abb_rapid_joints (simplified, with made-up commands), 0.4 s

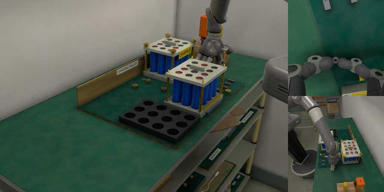R joints -5 66 -28 78 24 53 -148, 688 -137 15, 0 0 -100, -15 99 0, 8, tips 0 -18 158, 30 123 159, 0 14 160, -30 122 159. Torso joints 838. Base. Camera -393 843 623, 77 -45 -45, -50 -87 2
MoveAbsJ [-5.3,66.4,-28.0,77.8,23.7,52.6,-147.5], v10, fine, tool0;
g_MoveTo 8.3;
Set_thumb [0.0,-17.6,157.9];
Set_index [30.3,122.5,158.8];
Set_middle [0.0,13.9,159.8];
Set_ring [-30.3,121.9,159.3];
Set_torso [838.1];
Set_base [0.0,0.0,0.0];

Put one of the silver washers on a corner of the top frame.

MoveAbsJ [-5.2,66.5,-27.9,77.7,23.7,52.6,-147.5], v10, fine, tool0;
g_MoveTo 0.0;
Set_thumb [0.0,-15.2,156.4];
Set_index [30.3,111.4,167.5];
Set_middle [0.0,9.7,157.4];
Set_ring [-30.3,111.2,167.7];
Set_base [-0.2,0.0,0.0];
